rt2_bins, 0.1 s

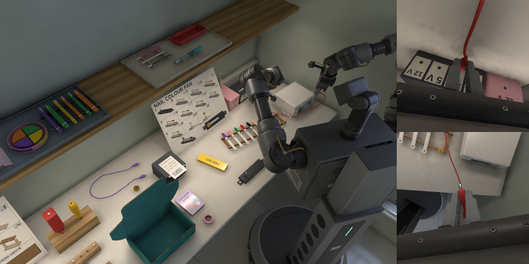R 419 -102 1018, 23 -2 -97, 75 -63 19, 11. L 675 107 790, 46 14 -88, -50 86 -12, 11. Base. Camera -581 757 2030, 65 -17 -74, -25 -97 0

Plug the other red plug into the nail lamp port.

0 128 128 128 128 128 128 255 129 129 128 128 128 128 254 128 128 128
